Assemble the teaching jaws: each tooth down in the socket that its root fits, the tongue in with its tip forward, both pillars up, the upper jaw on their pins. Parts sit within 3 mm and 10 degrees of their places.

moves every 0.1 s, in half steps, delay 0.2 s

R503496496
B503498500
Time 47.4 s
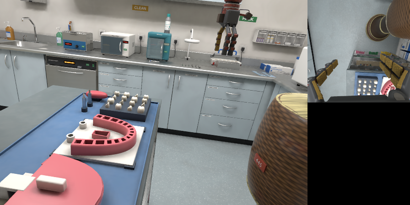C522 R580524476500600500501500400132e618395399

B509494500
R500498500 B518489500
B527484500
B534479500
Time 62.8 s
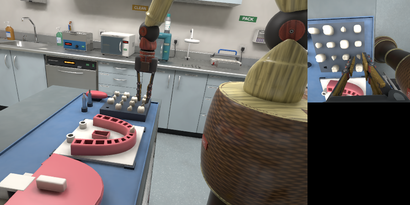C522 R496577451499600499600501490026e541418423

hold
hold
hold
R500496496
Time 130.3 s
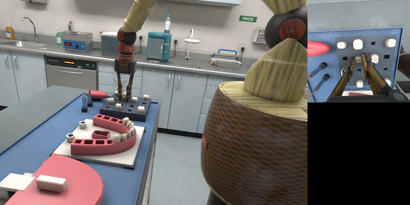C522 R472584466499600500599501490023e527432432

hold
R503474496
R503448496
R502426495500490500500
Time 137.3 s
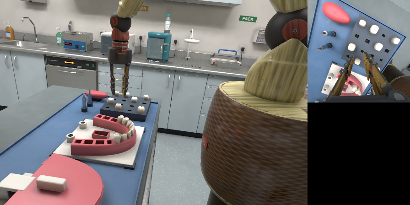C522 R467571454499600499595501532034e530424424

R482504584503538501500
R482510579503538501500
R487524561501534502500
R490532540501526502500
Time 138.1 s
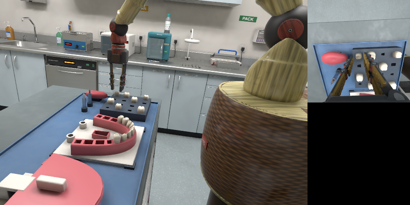C522 R461577480500600499599500489034e525436437

hold
hold
R501498497
hold
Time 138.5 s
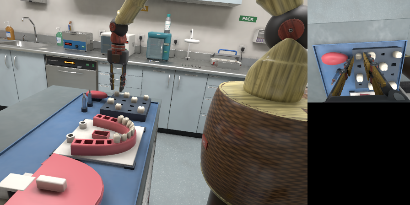C522 R461577480499600500599501489034e525436437

R502496495
R502496495
R502496495
hold
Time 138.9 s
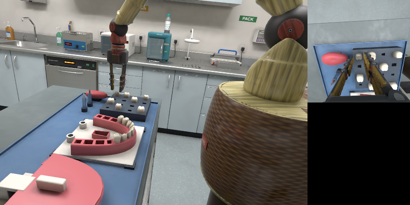C522 R461577479499600500599501489034e525436437

hold
hold
R502508499
R503520501
R504528500
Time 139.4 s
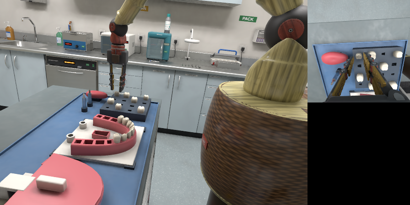C522 R461577479499600500599501489034e525436437

R504526498500500500467
R503520496
R501510497
hold
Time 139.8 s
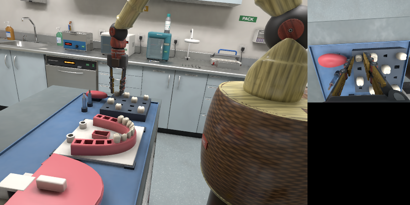C522 R461583479500600500599500489034e523440438

hold
hold
hold
hold
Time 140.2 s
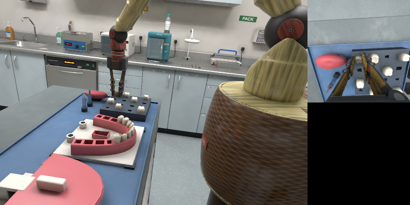C522 R461584479500600500599500489023e523440438

hold
hold
R504496498
hold
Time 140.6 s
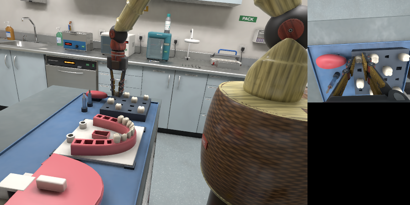C522 R461584479500600500599500489022e523440438

R504496500
hold
R502494499
hold
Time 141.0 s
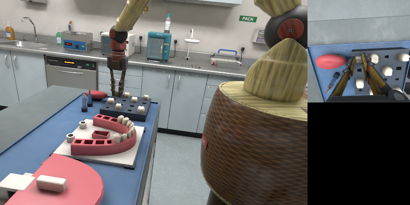C522 R461584480500600500599500489022e523440439

R502492499
R502472499
R503444496
R504414485500510500500
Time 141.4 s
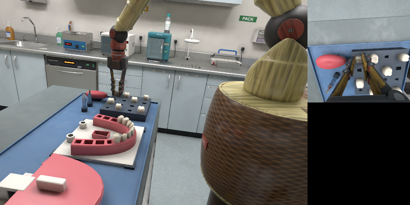C522 R461584480500600500599500489022e523439438

R507404468500522500500
R510420438500530500500
R514448407499532498500
R516478389499534498500
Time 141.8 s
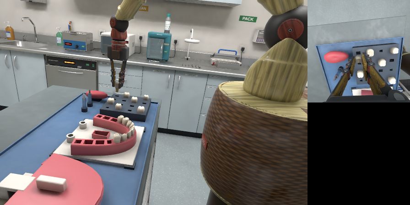C522 R461567476498600501598502480022e529427431

R514490385499534498500
R516498384497534499500
R519498385497534499500
R519496385498534501500
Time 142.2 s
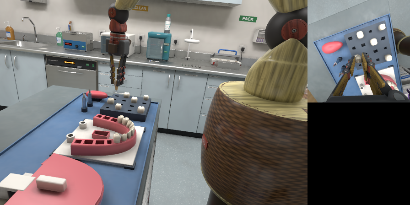C522 R464563454499600501590501457022e532420419

R518496383498534501500
R518496383497534499500
R518498383497534499500
R516498384497534499500
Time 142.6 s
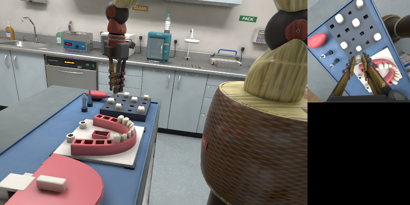C522 R467563430499600501578501437022e534415407

R518498383498534501500
R517496386498534501500
R517496386498534501500
R517498386497534499500
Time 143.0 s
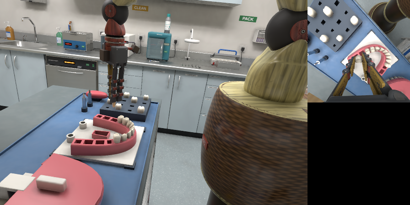C522 R470563407499600501560501420022e537413396

R517502386497534499500
R515514391497534499500
R514528403498532501500
R510544440498522501500
